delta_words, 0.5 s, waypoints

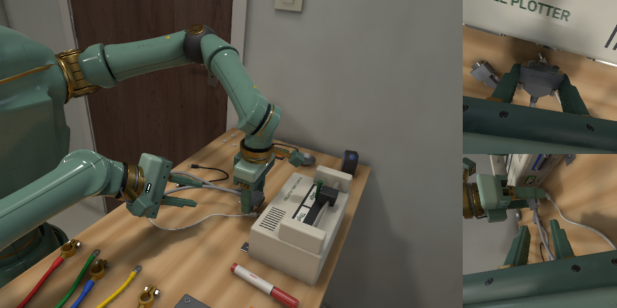R -58 404 539, 81 44 39, -25 86 -45, 30. L 73 457 595, 3 100 6, -48 7 -87, 54. Camera 1301, 3 49 87, 100 -5 0

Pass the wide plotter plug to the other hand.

R left 10 up 13 near 4 tipaway 0 L right 41 down 1 away 51 tipnear 3 tipleft 1 close 10
